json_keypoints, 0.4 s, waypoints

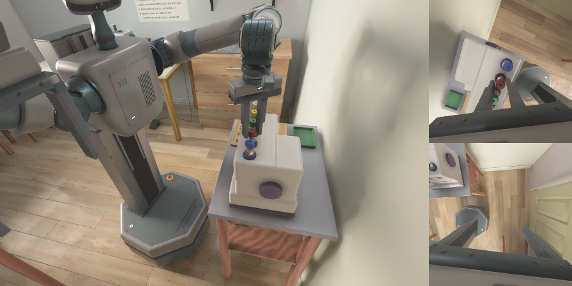R 405 -447 472, 0 0 -100, 0 -100 0, 128. L 571 -24 298, 0 0 -100, -74 -68 0, 32. Base. Camera 710 -507 693, -37 66 -66, 90 43 -7
{"right": {"points": [405.0, -447.1, 591.6, 404.8, -372.9, 471.7, 404.6, -520.9, 471.5]}, "left": {"points": [571.5, -24.1, 418.3, 552.2, -41.7, 298.4, 590.3, -6.6, 298.3]}, "base": [0.0, 0.0, 0.000]}

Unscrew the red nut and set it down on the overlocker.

{"right": {"points": [405.0, -446.6, 591.7, 404.9, -372.6, 471.8, 404.8, -520.6, 471.7]}, "left": {"points": [571.2, -24.5, 419.4, 560.8, -40.9, 299.4, 581.1, -7.8, 299.4]}, "base": [-0.1, 0.7, 0.000]}
